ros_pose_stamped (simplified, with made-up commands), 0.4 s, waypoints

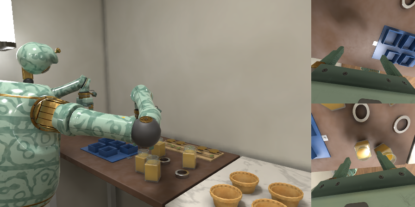R 414 -314 117, 0 0 -100, 9 -100 0, 78. L 481 236 154, 0 -1 -100, 0 -100 1, 110. Base. Camera -269 -1011 435, 73 67 -14, 67 -74 -2
right_pose: {position: {x: 0.4136, y: -0.3141, z: 0.1174}, orientation: {x: -0.999, y: -0.046, z: 0.000, w: 0.002}}
right_gripper: {position: 0.0780}
left_pose: {position: {x: 0.4812, y: 0.2360, z: 0.1537}, orientation: {x: 1.000, y: 0.000, z: 0.001, w: 0.003}}
left_gripper: {position: 0.1100}
base: {forward: 0.0000, left: 0.0000, turn_left: 0.000}

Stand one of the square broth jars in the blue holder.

right_pose: {position: {x: 0.4133, y: -0.3147, z: 0.0585}, orientation: {x: -0.999, y: -0.046, z: 0.000, w: 0.002}}
left_pose: {position: {x: 0.4813, y: 0.2362, z: 0.1535}, orientation: {x: 1.000, y: 0.000, z: 0.001, w: 0.003}}
base: {forward: 0.0001, left: -0.0001, turn_left: 0.001}
